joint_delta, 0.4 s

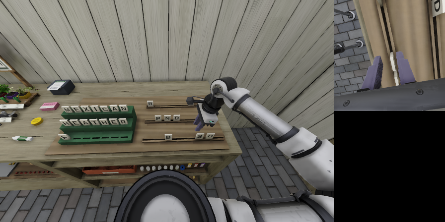R joints 96 94 -79 126 -70 90 -58, 562 -157 144, 0 21 -98, 100 1 0, 26. Torso joints 626. Base. Camera 249 -3 597, 67 -2 -74, -3 -100 0

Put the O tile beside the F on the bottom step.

R549467455419448517365500
